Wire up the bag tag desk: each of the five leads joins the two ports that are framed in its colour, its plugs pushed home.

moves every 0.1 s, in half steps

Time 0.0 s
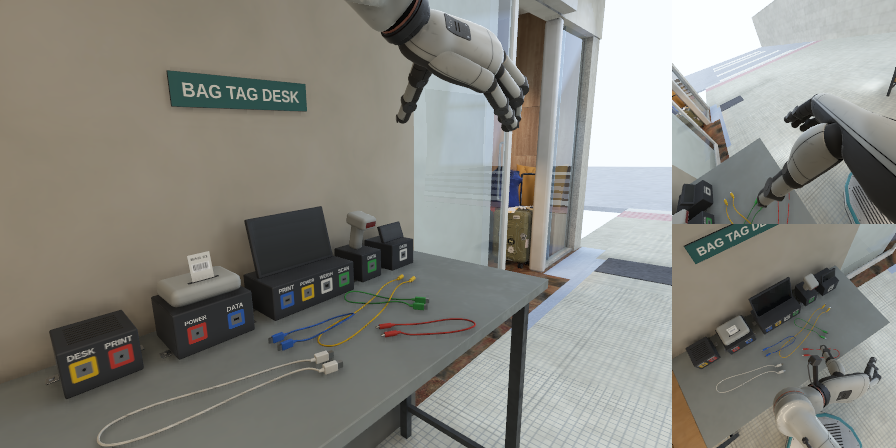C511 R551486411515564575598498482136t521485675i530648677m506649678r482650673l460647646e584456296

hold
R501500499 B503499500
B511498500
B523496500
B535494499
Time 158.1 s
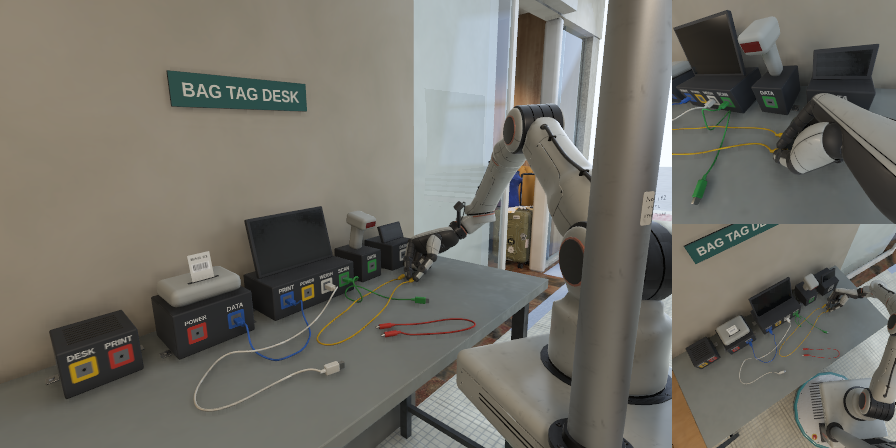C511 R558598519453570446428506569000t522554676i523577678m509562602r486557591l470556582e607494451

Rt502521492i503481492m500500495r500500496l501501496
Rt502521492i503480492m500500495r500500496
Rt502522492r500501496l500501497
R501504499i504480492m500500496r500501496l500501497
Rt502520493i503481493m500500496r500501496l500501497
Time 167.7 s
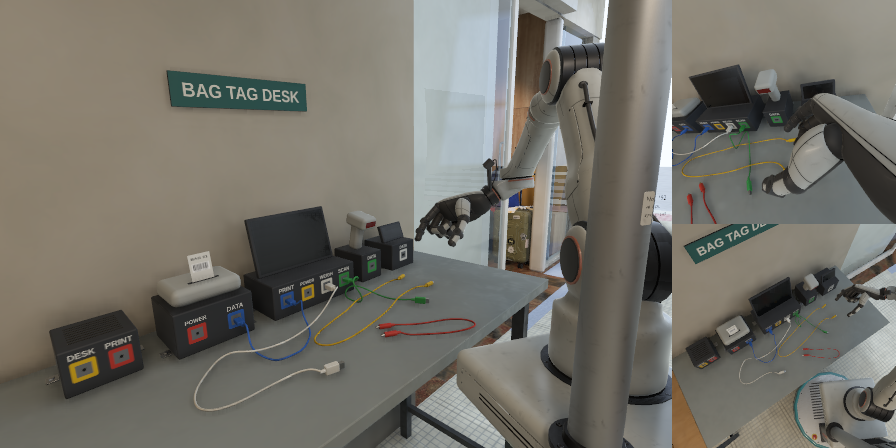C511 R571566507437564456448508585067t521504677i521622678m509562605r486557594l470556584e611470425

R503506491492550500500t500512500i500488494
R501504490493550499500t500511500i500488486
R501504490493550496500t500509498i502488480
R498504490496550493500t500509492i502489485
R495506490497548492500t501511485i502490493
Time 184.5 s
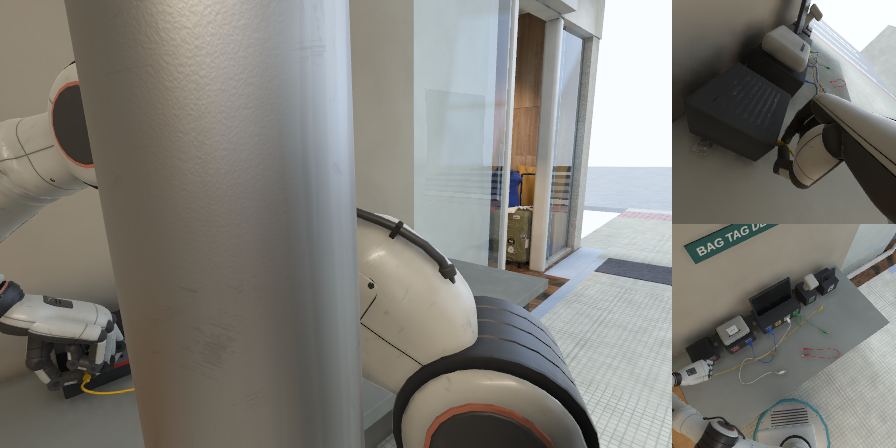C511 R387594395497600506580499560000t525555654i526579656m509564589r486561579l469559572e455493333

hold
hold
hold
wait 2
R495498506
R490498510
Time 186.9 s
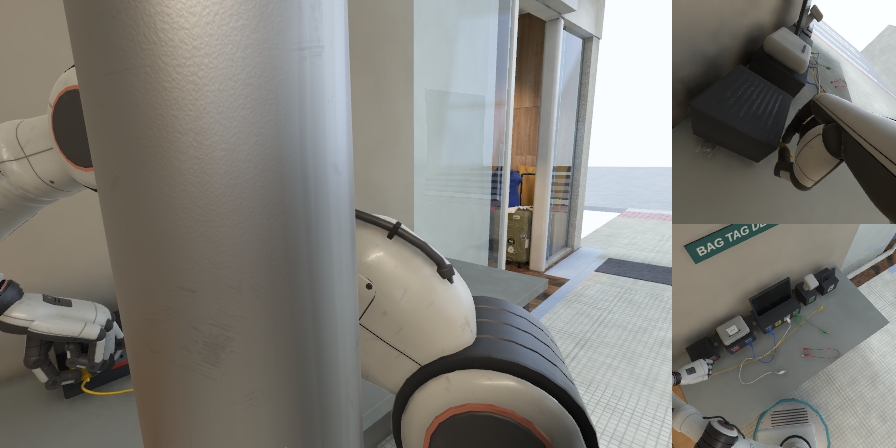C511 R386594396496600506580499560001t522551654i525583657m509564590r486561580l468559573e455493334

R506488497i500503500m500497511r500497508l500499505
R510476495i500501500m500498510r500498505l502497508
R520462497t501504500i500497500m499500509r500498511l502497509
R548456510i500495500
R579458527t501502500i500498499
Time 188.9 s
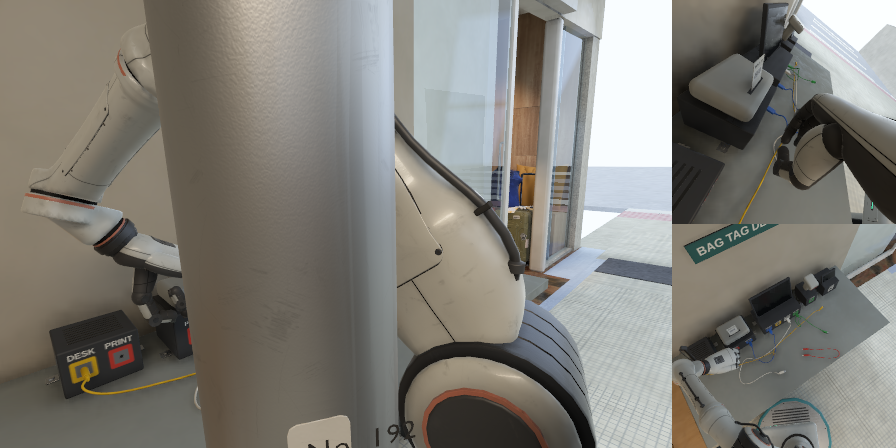C511 R425576411496600506580499559000t525553655i527581656m508562606r486557594l469556584e485470336

B514466500
B516460501
R503500500i499500500m501500500 B519455501
B522449500
B523444500
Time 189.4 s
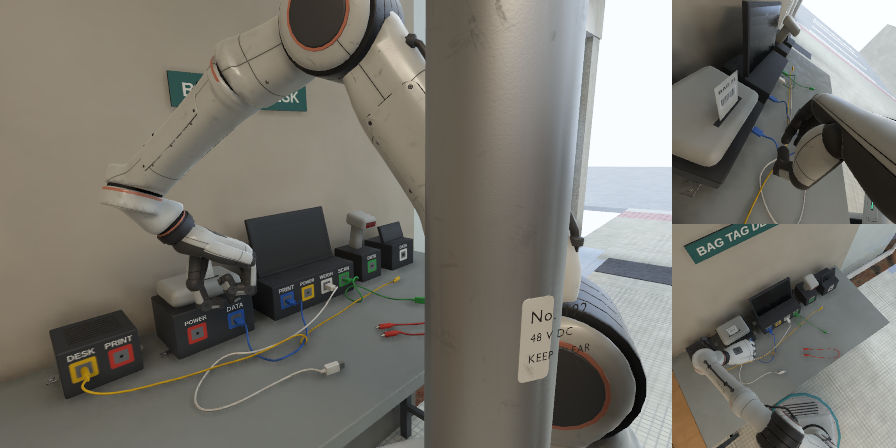C511 R442576424496600506580499559000t524553655i526581656m509562606r486557594l469556584e505470350

B524441500
B526437500
B527436500
B528435501
B527436501
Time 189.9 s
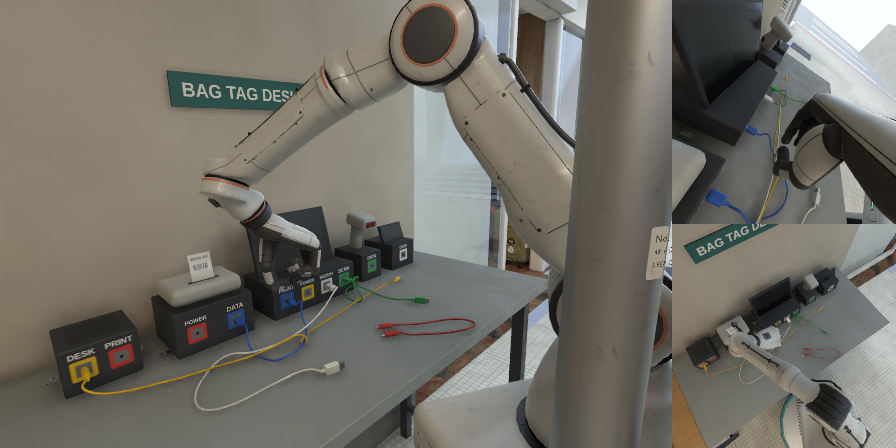C511 R472576445496600506580499559000t525553655i526581656m509562605r486557594l469556584e535470371

B526437500
B526437500
B525440500
B523445501
B521449501
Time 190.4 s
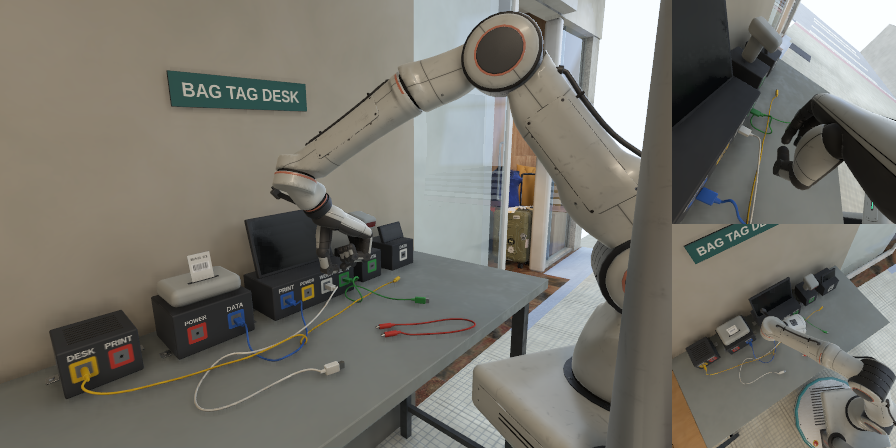C511 R504576468496600506580500560000t525553655i526581656m509562605r486557594l469556584e564470392

B519455500
B517460500
B514466500
B511474500
B508481500
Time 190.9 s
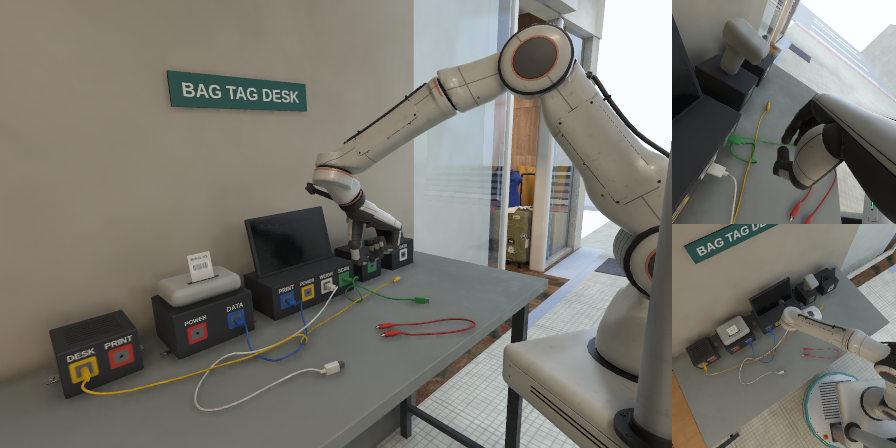C511 R520576480496600506580500560000t525553655i526581656m509562605r486557594l469556584e582470405

B504489500
hold
hold
hold
hold
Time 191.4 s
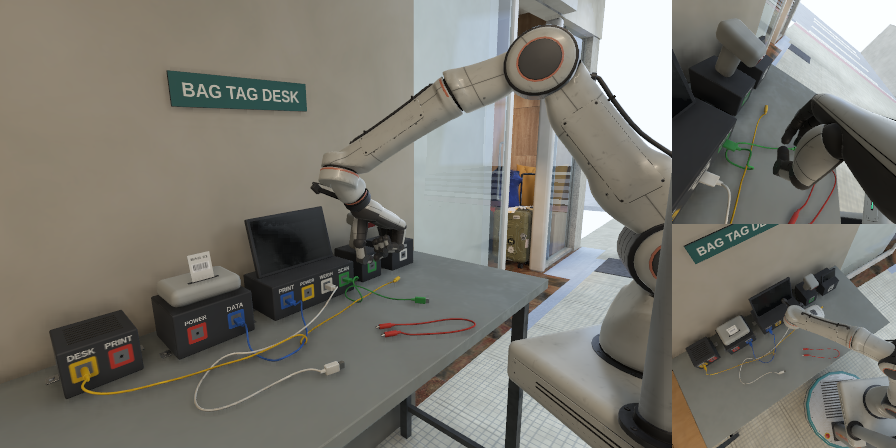C511 R524576482496600506580500560000t525553655i526581656m509562605r486557594l469556584e584470407

R503494500
R503490500501496501500
R509492508510476498500
R516498518520454494500
R522502523522442491500
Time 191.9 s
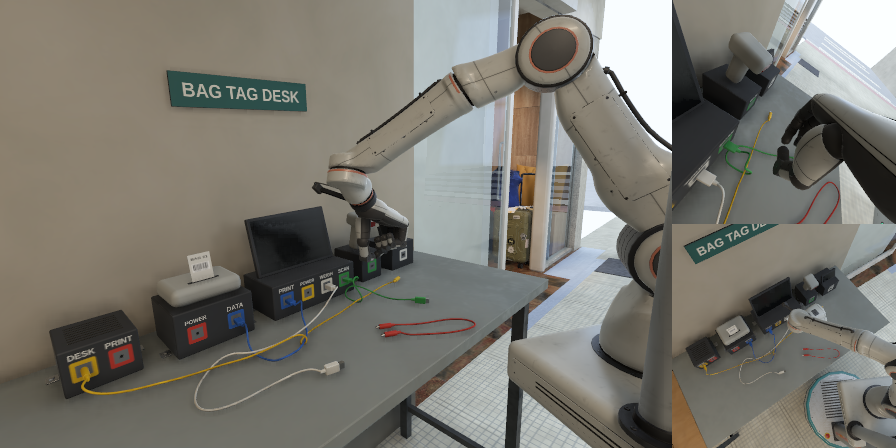C511 R525574485496599512568493573000t525553655i526581656m509562605r486557594l469556584e589466404

R524506528522436491500
R527508533520434494500
R531510537516434498500
R535512541510438504500
R538514544506442508500
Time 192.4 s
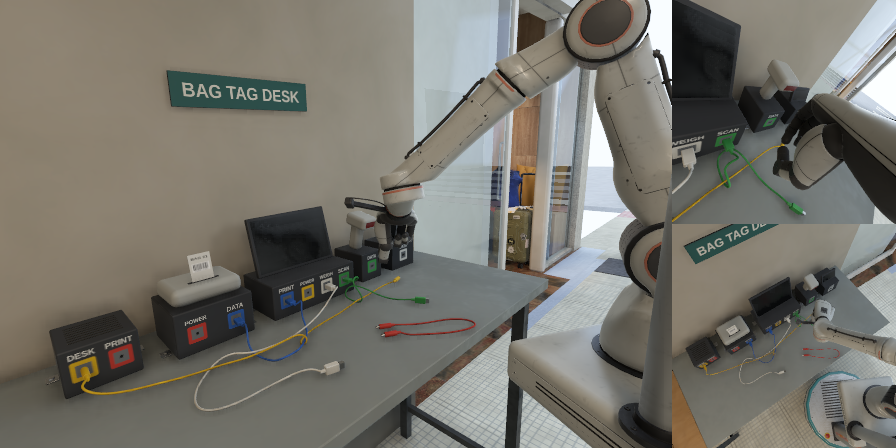C511 R532576495489597523515479597000t525553655i526581656m509562605r486557594l469556584e605459399

R540514545496448510500
R540514548489452509500
R537512551486452506500
R538516550484450502500
R537512551487446502500
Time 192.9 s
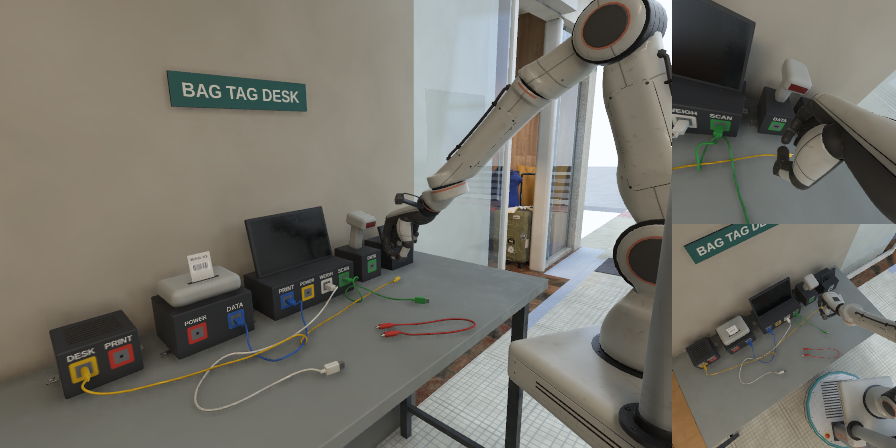C511 R541581507476597505469488594000t525553655i526581656m509562605r486557594l469556584e612459405

R534508554487444502500
R529504551489444498500
R528510546490444493500
R522510532494456492500
R513506521496472493500
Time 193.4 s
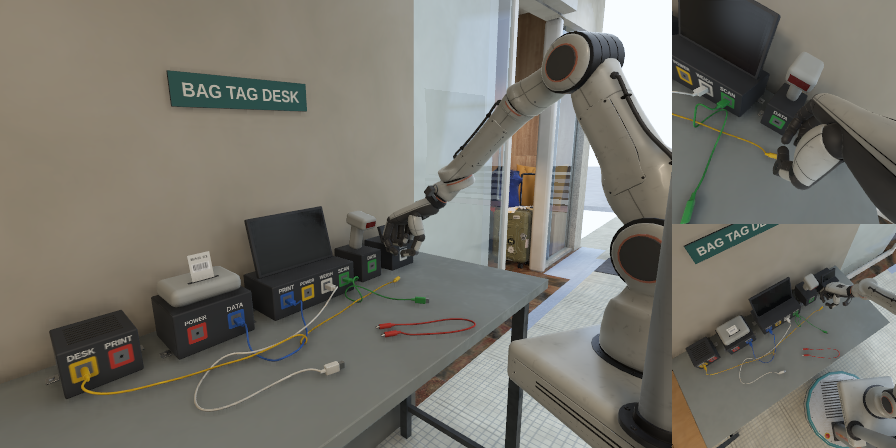C511 R548583518483597484427499568000t525553655i526581656m509562605r486557594l469556584e612467426

R506502508498486496500
hold
hold
hold
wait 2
R499500499
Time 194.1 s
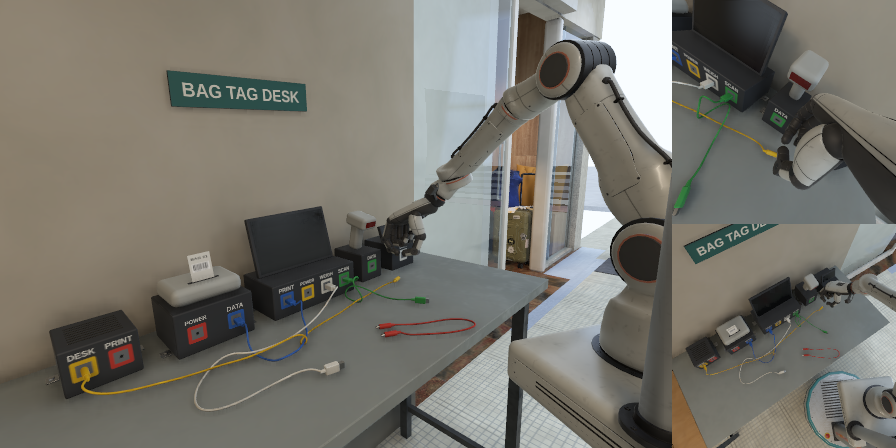C511 R549584519486597482423501564000t525553655i526581656m509562605r486557594l469556584e612469428

R497500497
R499500499
hold
hold
R496526502t500498500i500502500
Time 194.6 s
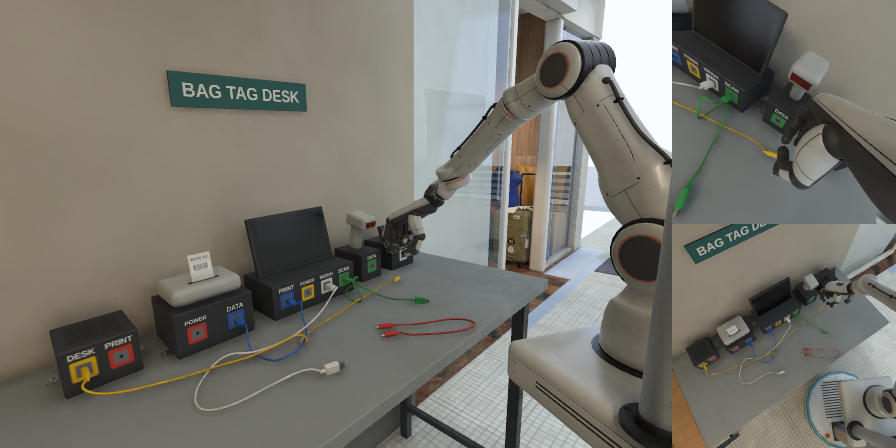C511 R549584519486597482423501564000t525553655i526581656m509562605r486557594l469556584e612469428

R489554503t500494500i499505500
R486576506
R487578505
R492564503t500499500
R493548504i499504501
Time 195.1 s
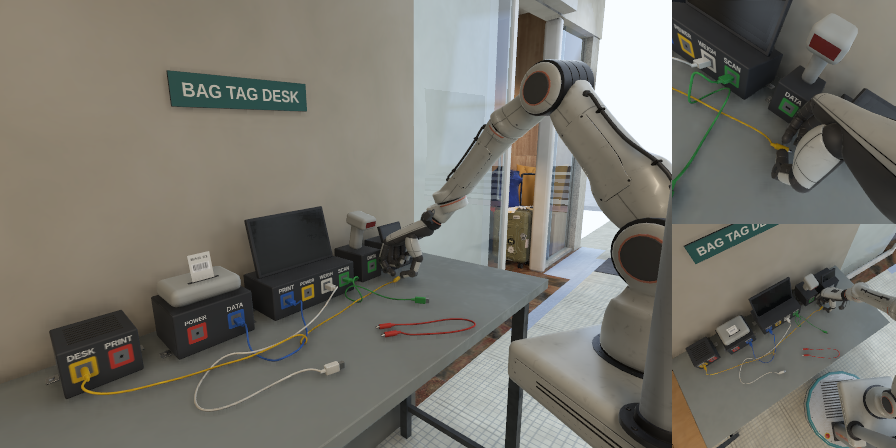C511 R546602519485597483423499563004t524547655i526582656m509562605r486557594l469556584e609475436

R496530504i499506501
R497520503
Ri499508502
hold
Ri498508502
Ri498508502
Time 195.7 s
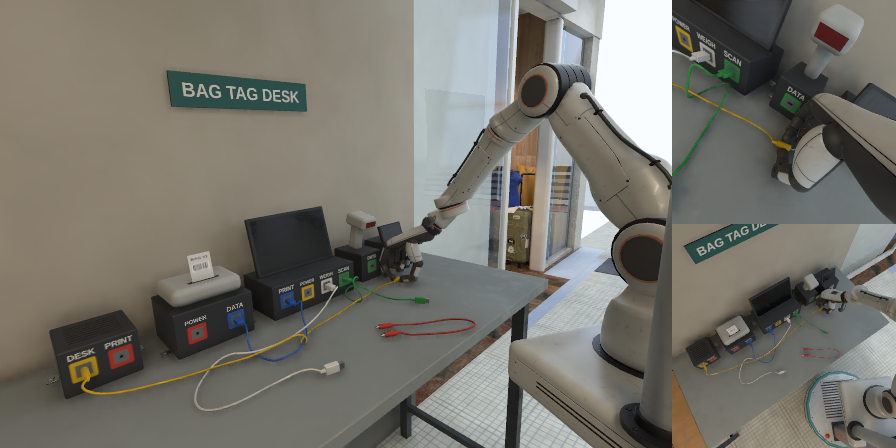C511 R546604519485598484423498563004t525548654i525584656m509562606r486557594l469556584e608477438

Rt499499502i498509502
hold
hold
R495500506i498509501
R495494506t499498502i498510501
R495476506
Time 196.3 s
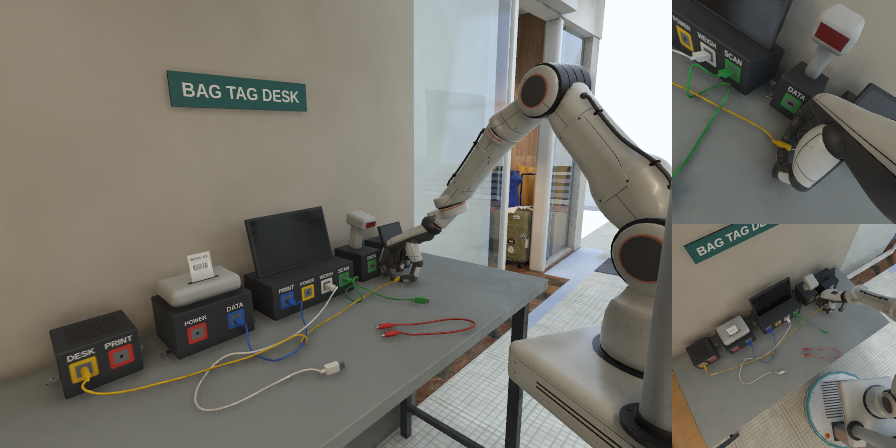C511 R546604519485598484423499563003t525549654i525584656m509562606r486557594l469556584e608477438

R495456506t499497502i498510502
R497432509t500499500i498510502
R502420510t500500499
R505416513
R506424511
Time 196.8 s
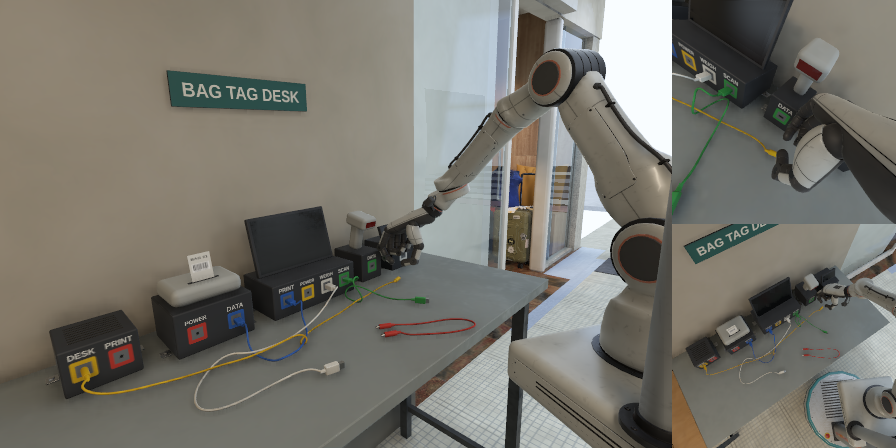C511 R547591520485598483423499564008t524547655i524590657m509562606r486557594l469556584e611471431

R507460501i500497500
Ri501492499
hold
Rt501501500
Ri500498499
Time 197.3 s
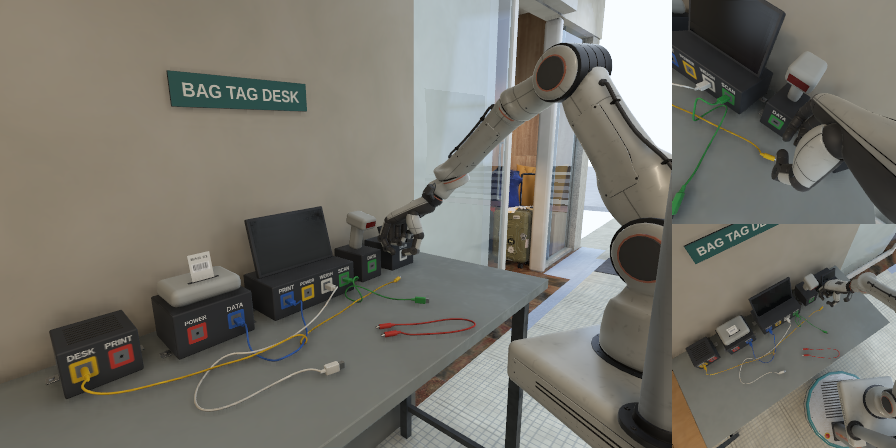C511 R548583521486597482423501564007t524547655i525588657m509562605r486557594l469556584e611470429

hold
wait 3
R500524497503500503500
R496550496504502507500
R496566493507502512500
R498562493513504518500
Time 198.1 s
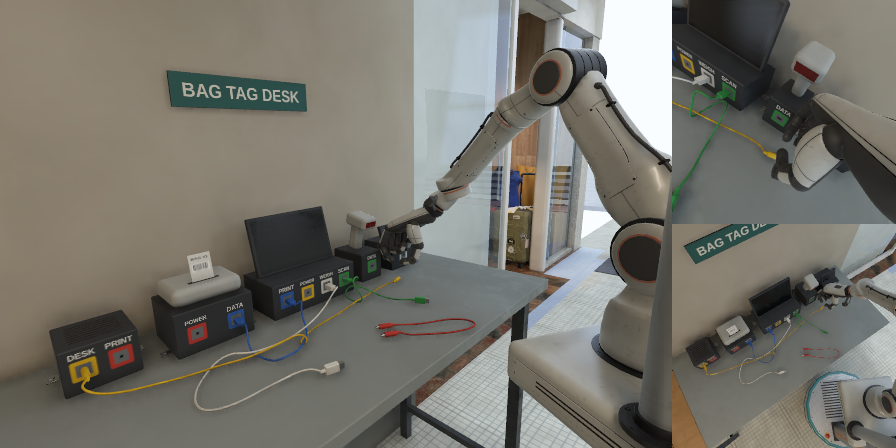C511 R546592520481597485423495564005t525548655i525587657m509562605r486557594l469556584e611472432

R501558493515504519500
R501552496510504515500
R503538497506504511500
R503522497503502506500
R501512499
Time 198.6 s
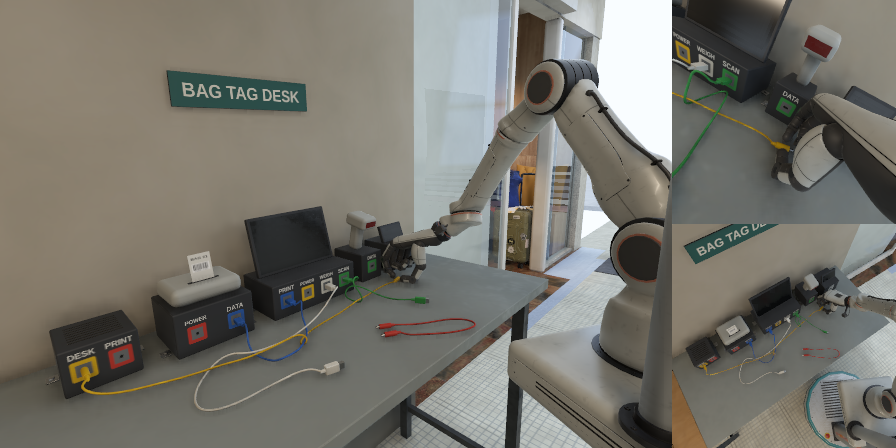C511 R546603520469595495427480565005t525548654i525586656m509562605r486557594l469556584e611475437

hold
Rt499499501
hold
hold
R504504496497500494500
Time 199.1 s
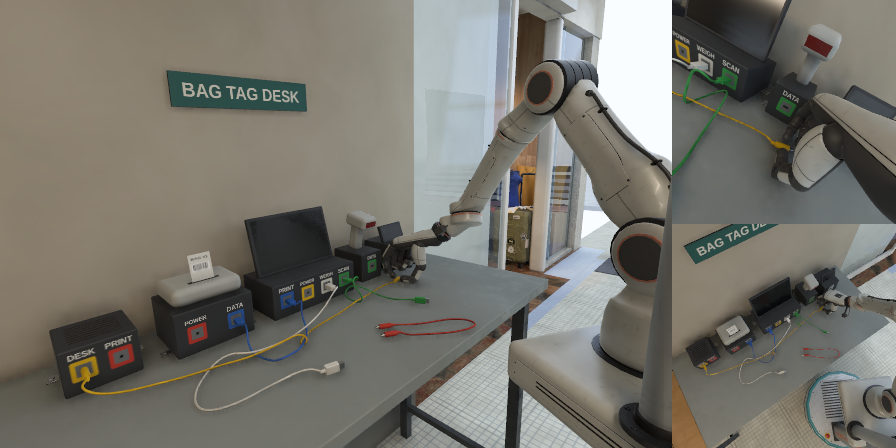C511 R546603520470595495427480565005t525548654i525586656m509562605r486557594l469556584e611475437

R507502493493500490500t498498501
R510502490490500488500t498497502
R512502490490500485500t499500501i500497500
R508504491490500482500t500504501i500500501
R505504494490500485500i500501500
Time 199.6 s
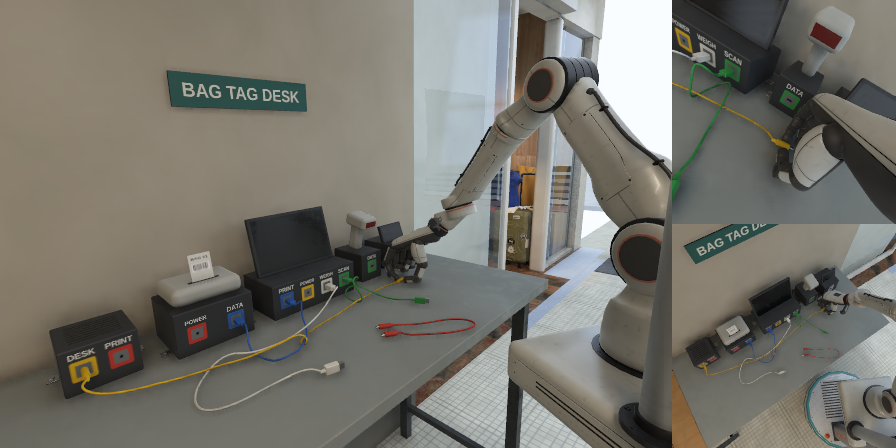C511 R549604517482597486426496567003t524550654i525585657m509562605r486557594l469556584e610474435

R503504497494500492500t501504500i500501500
hold
Rt500502500
Rt500502500
Rt500502500
Rt500502500
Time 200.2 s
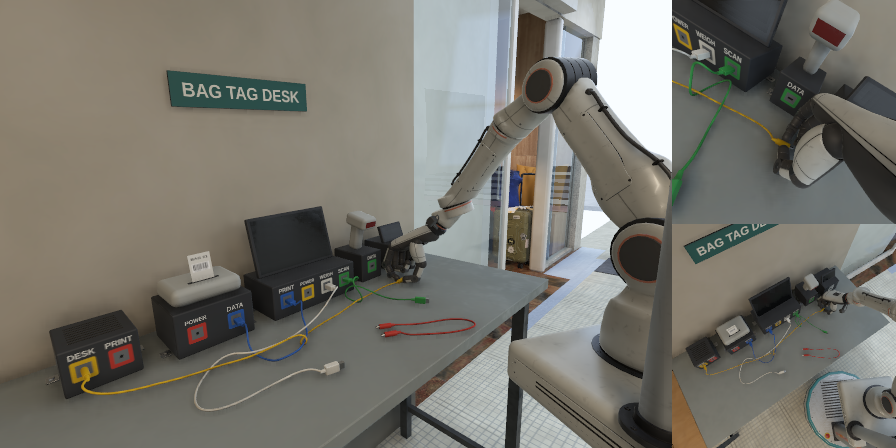C511 R549604517485598483425500567000t525555654i525586656m509562606r486557594l469556584e610474435

Rt500503500
hold
R503502497t501503498i501495498m500500499r500500499
R505498491500498500500t502513492i503484492m500500496r500500496l501500497
R512494484500496500500t504522486i505476486m500499495l501501496
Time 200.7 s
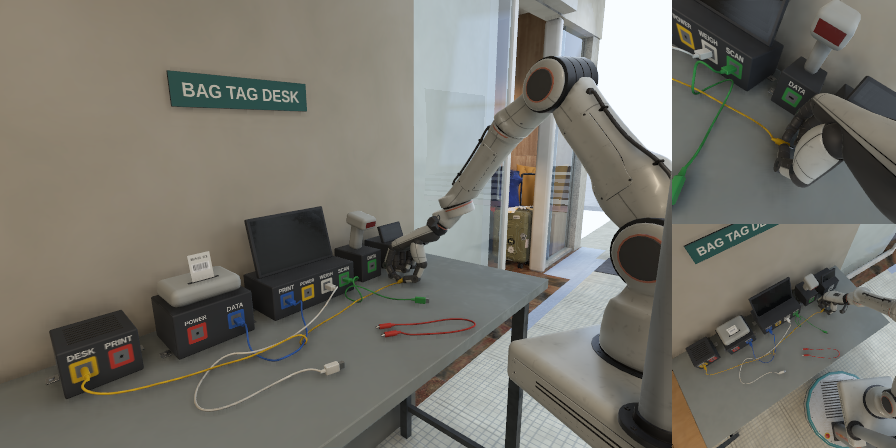C511 R550604516486598483425501566000t525558653i526583655m509562603r486557592l470556583e610474435

R520492472500494500500t504524485i505476485m500500495r500500496
R528494461500492500500t504525485i505476486m500500495r500500496l501501496
R532496451500490500500t504523486i505478487m500500496r500500496
R532500445499488499500t503521488i504480489m500500496r500501496l501501497
R528502444499490499500m500500496r500501496l500501497
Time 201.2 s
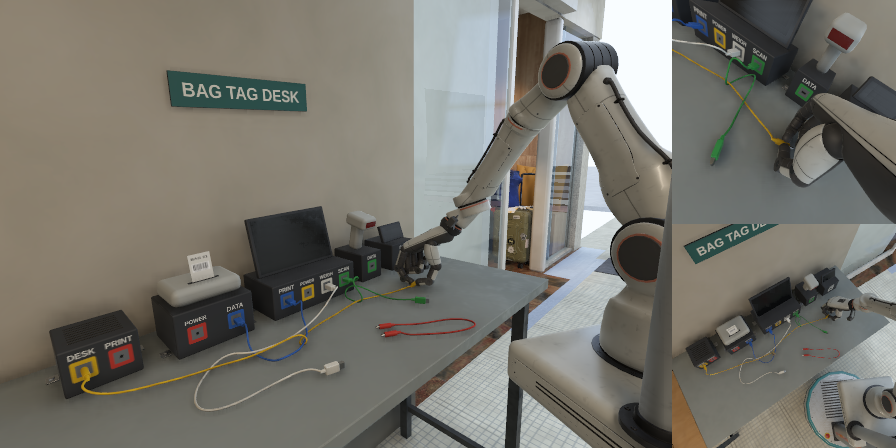C511 R557603505487598483420500560000t525558653i526583655m509562596r486557586l470557578e614469429

R522504447499490499500t504524486i505477487m500500496r500501496l500501497
R517504458499492499500m500500496r499501496l500501497
R513506471497494500500t503517490i503483491
R507504487t501506497i502494497m500500501r500500501l500500501
Rt500499500i501500500m500500503r501499503
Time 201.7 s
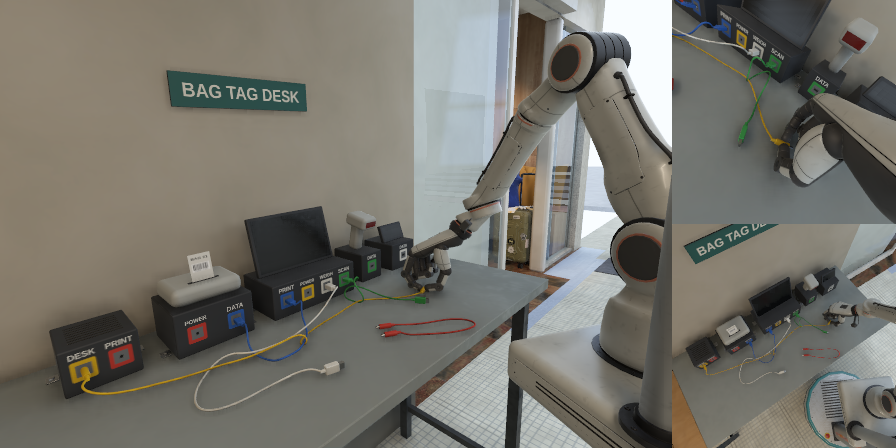C511 R561604495488598481417501555000t525558654i527583656m509562592r486558583l469559575e616467425

Rt500499500i500501500
R500500497500500500500t500498500i500502500r500500501
Rt500498499i500502499
Rt500496499i499503499
Rt500497500
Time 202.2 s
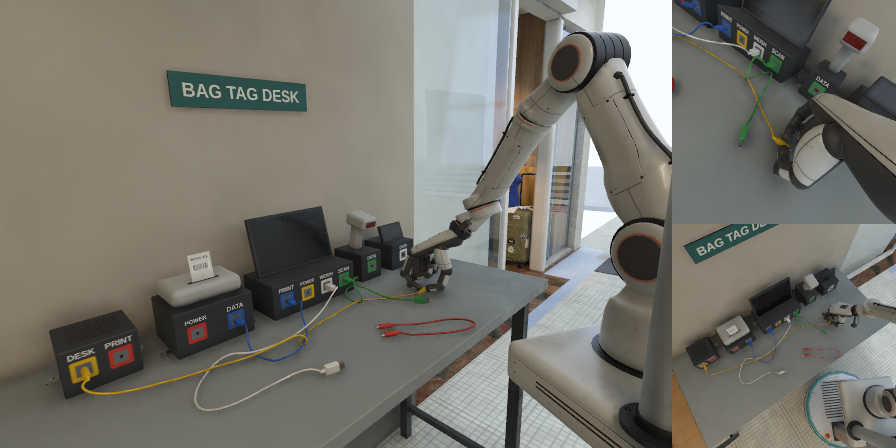C511 R561604495488598481417501555000t525553653i526587655m509562594r487558584l469558576e616467425

Rt500494501i499501501m500500505r500499503l500499502
Ri499499501m500500508r500498504
Rt499496501m499500508r500498504l501497505
R501496501m499500506r499500503l501498505
R501488501t500498500r500500503l501498504
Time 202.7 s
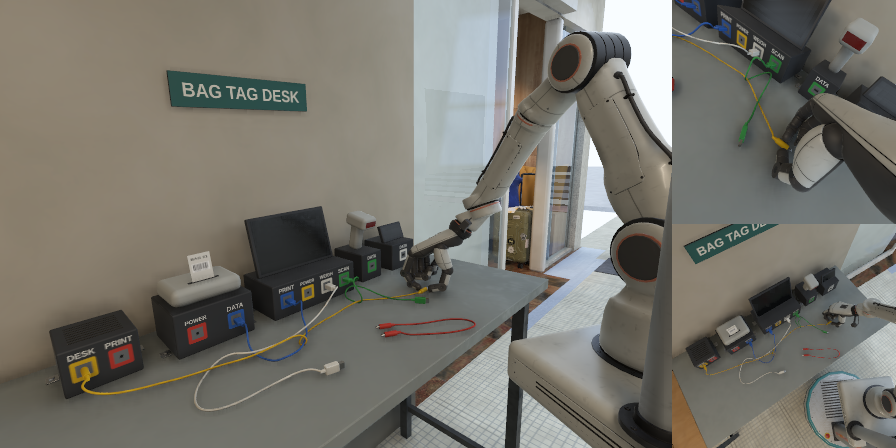C511 R561603495488598481417501555005t524548655i525587656m509561604r486556589l470555581e616467425

R500470500t500499500r500500503l500500503
R498448496r500500503l500500503
R490424490
R480408481r499501502
R477396478
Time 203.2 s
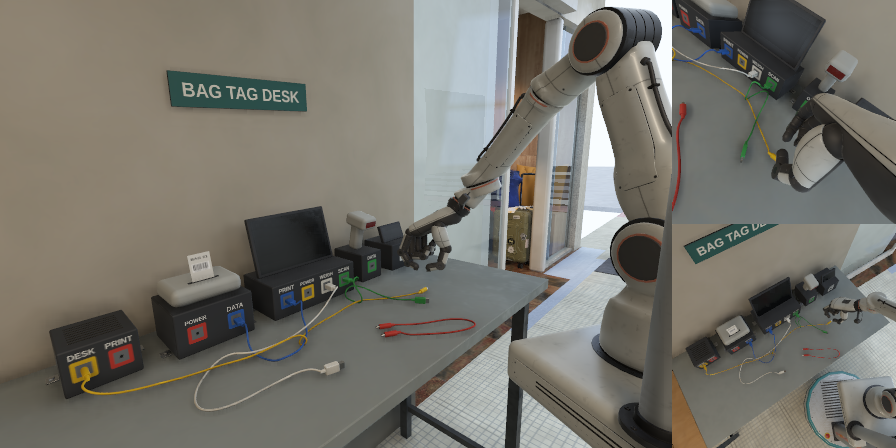C511 R559587494488598482417500556006t524547654i525587656m509561604r486556593l470555585e618461413

R481394482m500500501r500501501
R487412488
R491442492
R496470496
hold
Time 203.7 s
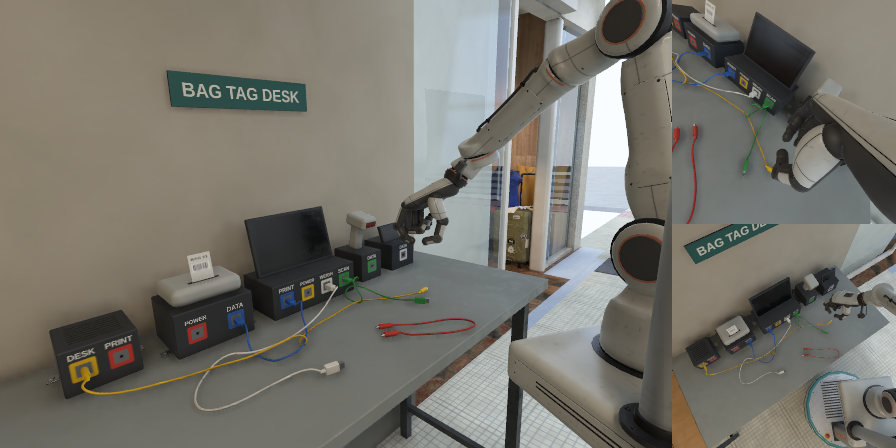C511 R556567490489598482417501555006t524547654i525587656m509561605r486557594l470555585e620457401

hold
R500502500
hold
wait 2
R500502500
hold
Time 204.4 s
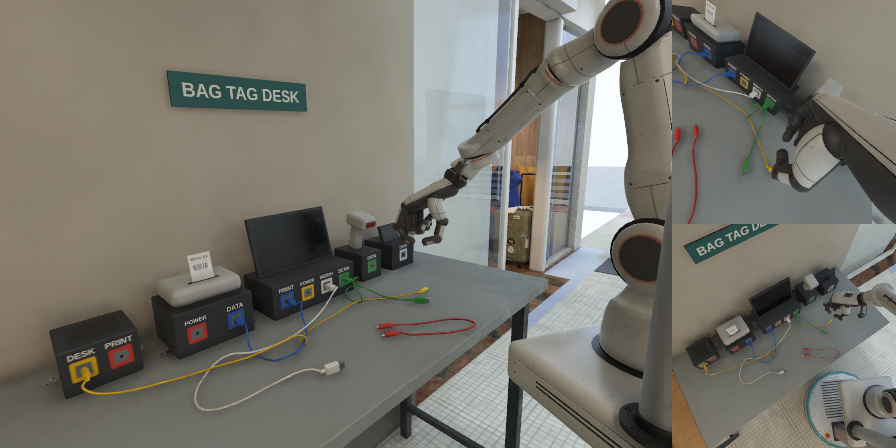C511 R556568490489598481417501555006t524547654i525587656m509561605r486557594l470555585e620458401

hold
R500500500
hold
Rt500499502i499502503
Rt500489512i497514514
Rt500471522i496537522
Rt501452519i496551515
Rt500453508i500542504
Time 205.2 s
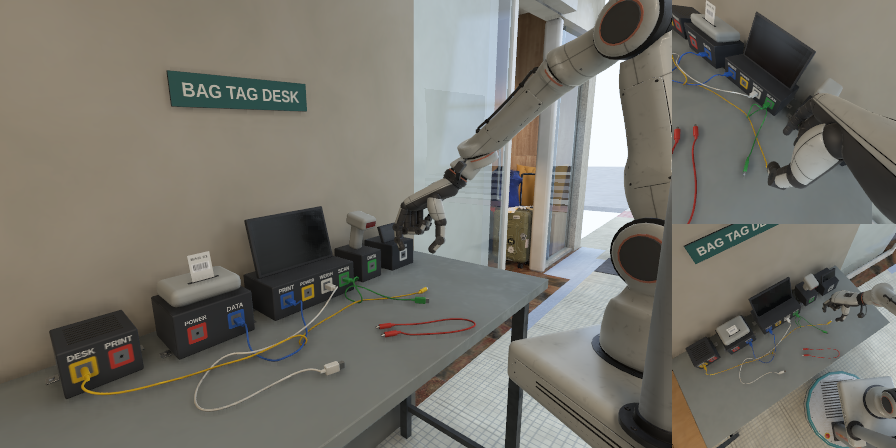C511 R555568491489598481417501555054t524518676i520625679m509561605r486557594l470555585e620458402

Rt497467499i501522498
Ri501509498
hold
hold
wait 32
Rt500506501i500492502
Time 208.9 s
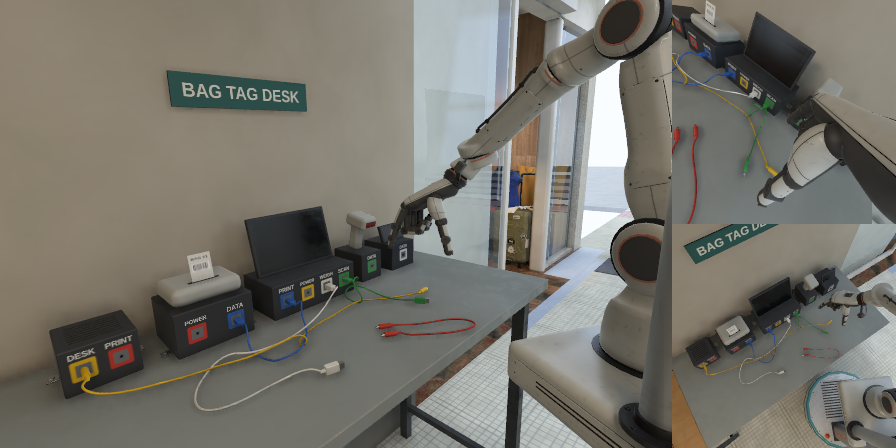C511 R555568491489598481417501555099t521485675i521648676m509561605r486557594l470555585e620458402

R500500500500498500500t500511501i500486502
R499500499500494500500t500515501i500482502
R496502499499490499500t500513500i500487500
R496502499497486500500t500512500i500488500
R494502497497484500500t500513500i500489500
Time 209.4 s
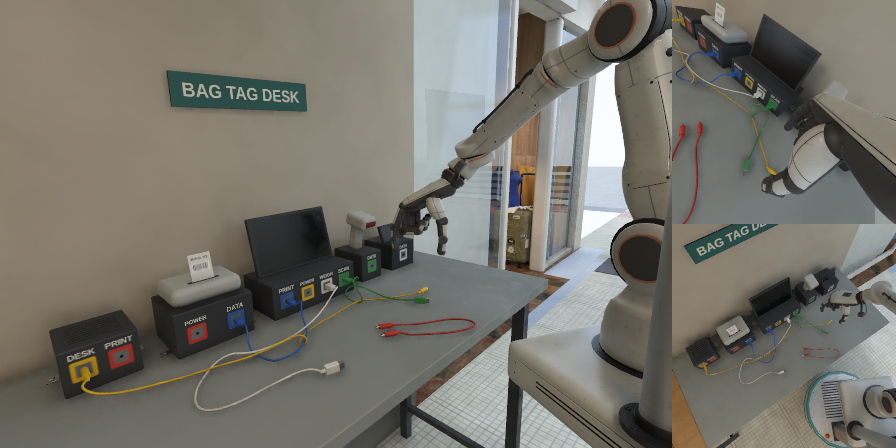C511 R555568490490597480414502550071t522502677i521628678m509561605r486557594l470555585e619458404

R494502497496480499500t500513500i500487500
R490504496496476499500t500512500i500488500
R489504498496474499500t500510500i500488500
R490504496494474497500t500510500i500488500
R490504496494474497500t500509500i500488500
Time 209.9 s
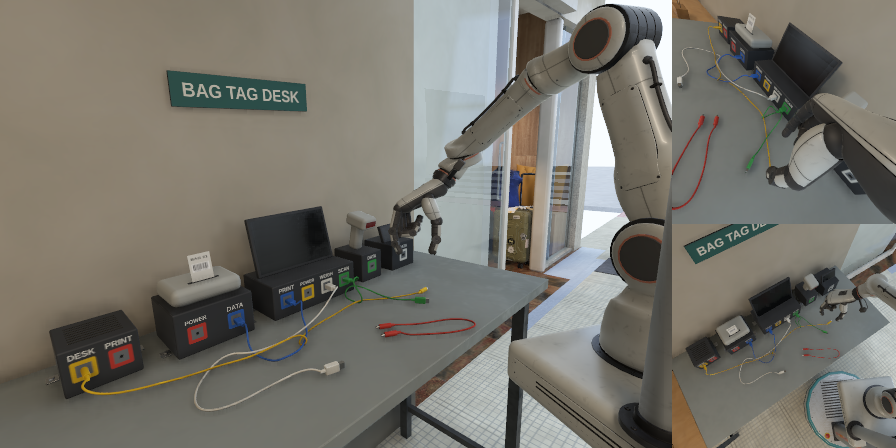C511 R553568489497597475404505528041t522522677i521607678m509561605r486557594l470555585e616461413

R490504496496474499500t500509500i500488500
R490502496496474499500t500510500i500488500
R490504496494472497500t500510500i500488500
R490504496494474497500t500511500i501487500
R489504495496474499500t500511500i501488500
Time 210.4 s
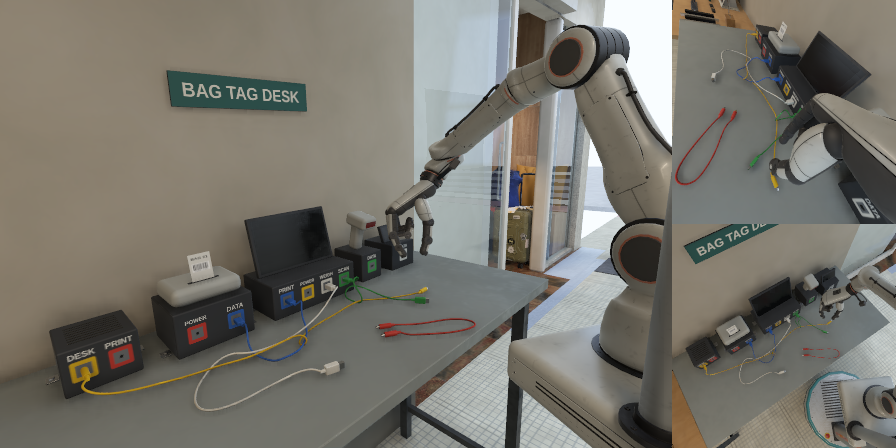C511 R550569488507595471400508503017t522537677i522588679m509561605r486557594l470555585e612466422

R489502495496474499500t499511500i500494500
R490504496494474497500t499511500i500496500
R490504496494474497500t500503499i501494499
R489504495494474497500t502516494i503481493m500500497r500501497l500501497
R489502495494474497500t500503500i500501500m500501500r500501500l501500500
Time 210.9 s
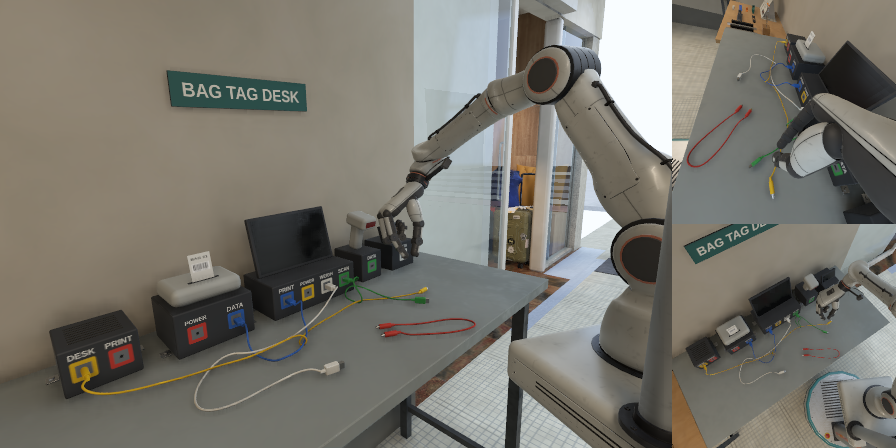C511 R547570487516594470403509477000t522551675i524574677m509561605r486557593l470556584e606472430

R489504495494474497500t501508498i501495498m500500499r500500499l500500499
R490504493496472499500t500500501i500503501m500500495r500500496l501501496
R490504493496472499500t500497501i499505501m500500501r500500501l500500501
R490502493494474497500t499498501i499502501m500500501r500500501l500500501
R489504495494474497500t501508498i501493498m500500499r500500499l500499500
